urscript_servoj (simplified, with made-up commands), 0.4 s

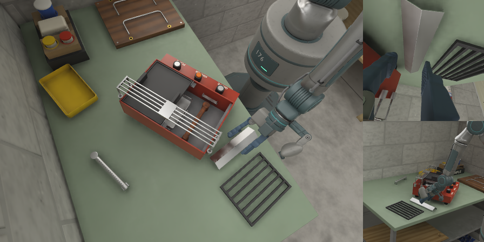R joints -39 40 126 37 -27 -7, 507 296 46, 60 14 -79, -15 99 6, 58. Torso joints 79. Base. Camera 830 322 714, -25 -30 -92, -87 49 7
servoj([-0.6747, 0.7038, 2.2071, 0.6385, -0.4664, -0.1275])
rq_move(90)
set_torso([0.079])
set_base([0.000, 0.000, 0.0000])

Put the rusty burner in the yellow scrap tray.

servoj([-0.6227, 0.4655, 2.2601, 0.6772, -0.2728, -0.2560])
